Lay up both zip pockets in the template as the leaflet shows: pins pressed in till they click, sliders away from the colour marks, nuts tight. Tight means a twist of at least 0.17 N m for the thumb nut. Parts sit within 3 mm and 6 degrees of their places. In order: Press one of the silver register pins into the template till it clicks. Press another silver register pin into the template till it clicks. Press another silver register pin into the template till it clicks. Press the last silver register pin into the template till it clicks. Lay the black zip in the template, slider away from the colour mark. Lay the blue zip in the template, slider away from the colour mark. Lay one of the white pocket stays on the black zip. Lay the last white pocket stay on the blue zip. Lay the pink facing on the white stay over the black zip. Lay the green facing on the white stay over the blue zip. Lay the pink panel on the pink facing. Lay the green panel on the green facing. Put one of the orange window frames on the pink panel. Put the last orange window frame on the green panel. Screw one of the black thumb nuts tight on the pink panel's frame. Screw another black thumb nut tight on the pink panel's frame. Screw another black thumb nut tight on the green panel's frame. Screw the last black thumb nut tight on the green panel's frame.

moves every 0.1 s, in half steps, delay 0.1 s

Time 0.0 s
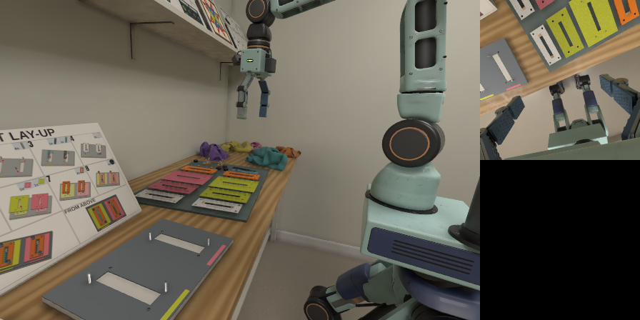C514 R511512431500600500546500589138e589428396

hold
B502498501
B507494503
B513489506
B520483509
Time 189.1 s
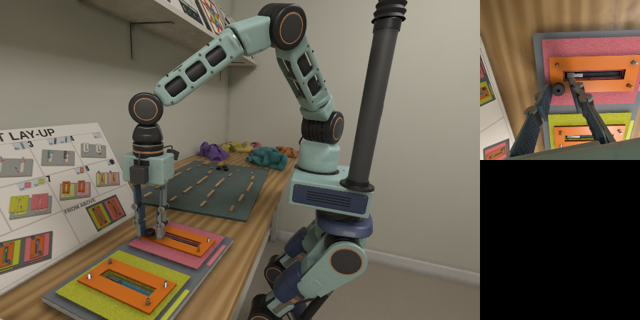C514 R451576381500600500600500496036e519457404

R498500501500392500500
R498500501500392500500
R499500498498392501500
R500500500498392501500
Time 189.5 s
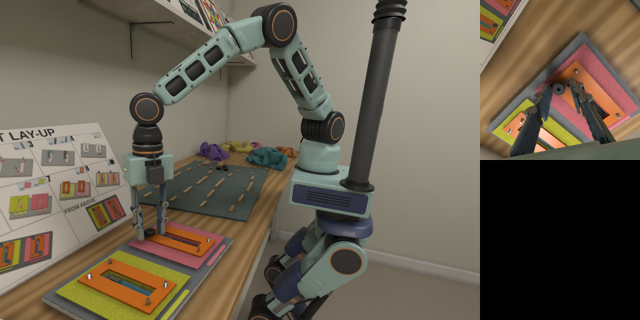C514 R451577381500600501571499571036e515456411

R500500500500392500500
R500500500500392500500
R500500500500392500500
R498500501500392500500
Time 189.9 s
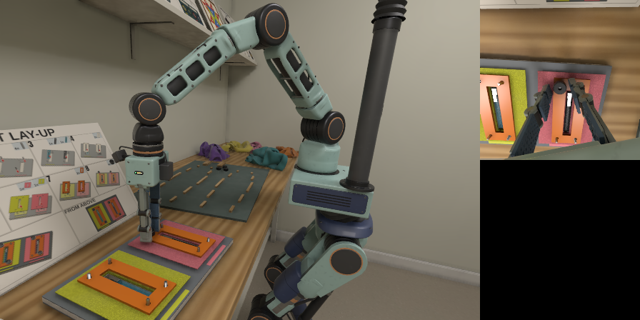C514 R451577381500600500495500600036e512455418

R500500500500392500500
R500500500500392500500
R500500500500392500500
R500500500500392500500
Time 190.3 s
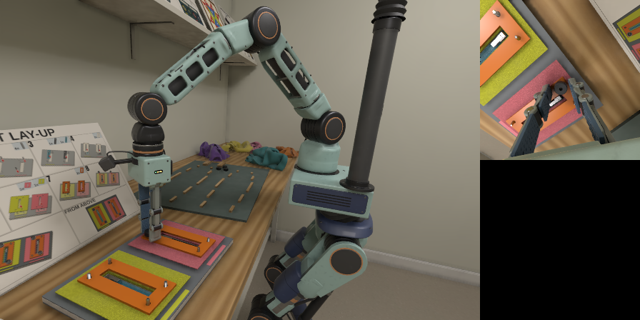C514 R451577381500600500423500564036e508456424

R500500500500392500500
R500498500498392501500
R498498501498392501500
R500500500500392500500
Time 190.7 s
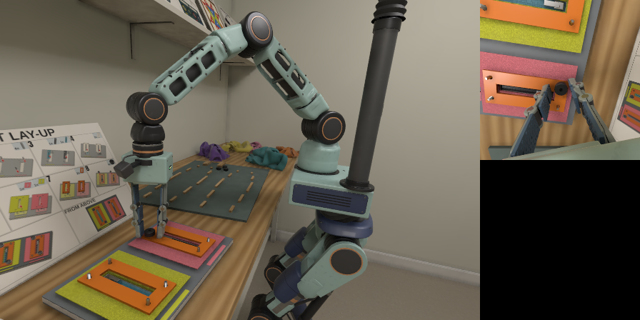C514 R451577381500600500401500486036e504457431

R500502500501392502500
R498500501501394502500
R500500500500392500500
R500500500500392500500
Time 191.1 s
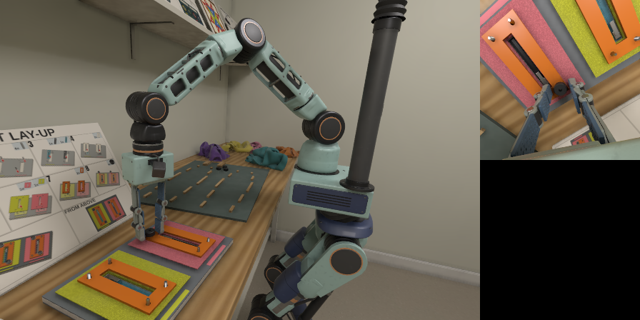C514 R451577381500600500444500417036e500460437

R500500500501392502500
R500500500499392503500
R500500500500392500500
R498500501500400500500
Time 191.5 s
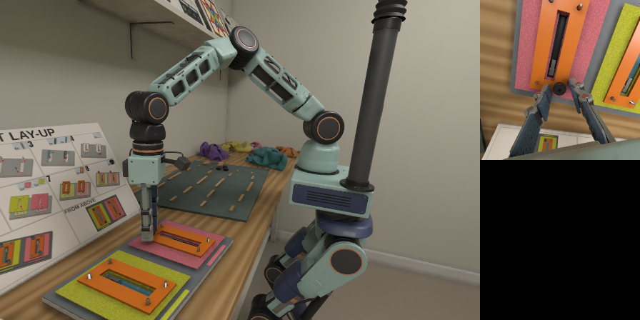C514 R451577381500600500523500403036e496464444

R498500501500438500500
R500500500500478500500
hold
R500500500500500500482
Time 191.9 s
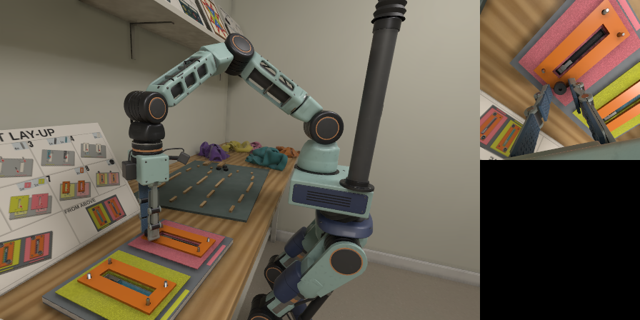C514 R451577381500600500566500425036e494467447

hold
hold
hold
hold
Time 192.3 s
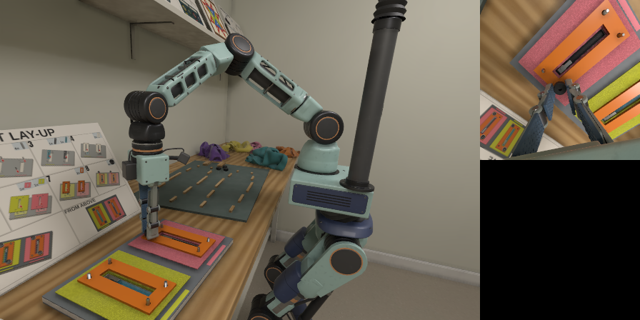C514 R451577381500600500566500425023e494467447

hold
R500500500500500500494
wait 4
R502500499500546500500
R502502499499594498500
R502502499499608498500
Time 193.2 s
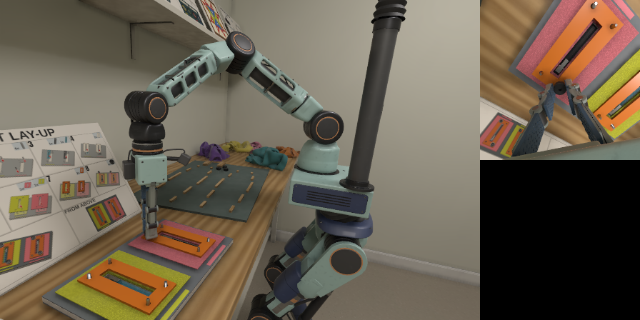C514 R451577381500600500546500411023e494466446

R502502499499608498500
R502502499499608498500
R502502499499608498500
R502502499501608497500
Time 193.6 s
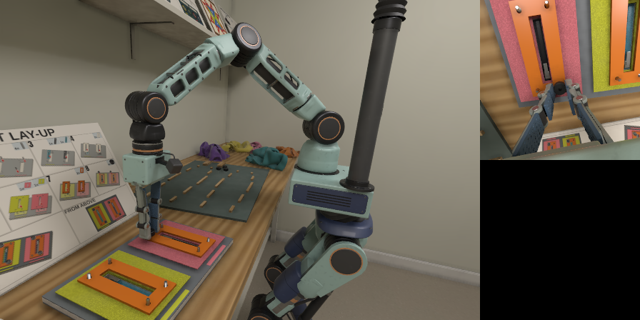C514 R451576382500600500466500406023e498462440

R502502499501610497500
R502502499502608499500
R502502499502608499500
R502504499499608498500
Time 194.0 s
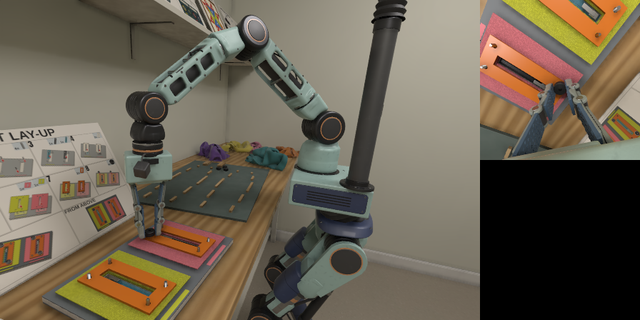C514 R451576382500600500407500463023e502458434

R504504499499608498500
R504504499501608497500
R504504499501608497500
R504504499499608498500
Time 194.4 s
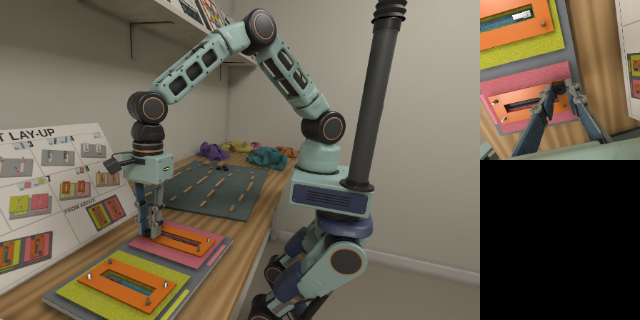C514 R451576382499600500410499544023e506456427

R504504499499608498500
R504504499499608498500
R504504499499608498500
R504506499499606498500
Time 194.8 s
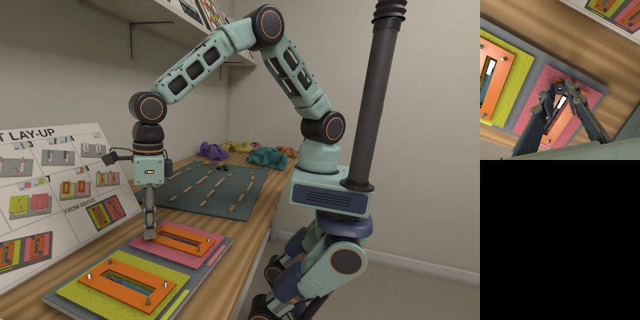C514 R451576382499600500472500596023e510455421

R504506499499608498500
R504506499499608498500
R504506499499606498500
R504506499499606498500
